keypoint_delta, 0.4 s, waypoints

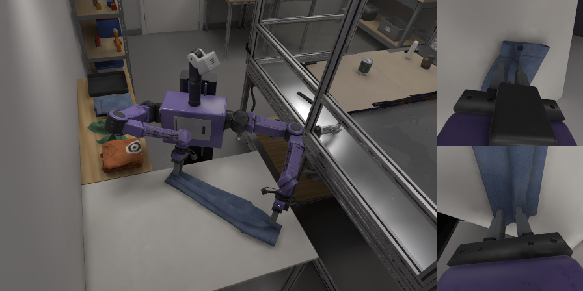R -124 1292 1098, -13 95 -27, -41 -30 -86, 26. L 358 1288 816, -18 90 -39, -38 -43 -82, 26. Base. Camera 1329, 5 70 71, 100 -7 0

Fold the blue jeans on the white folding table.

R510440477533497566531525562 L480441510526532552529508559 B500500500
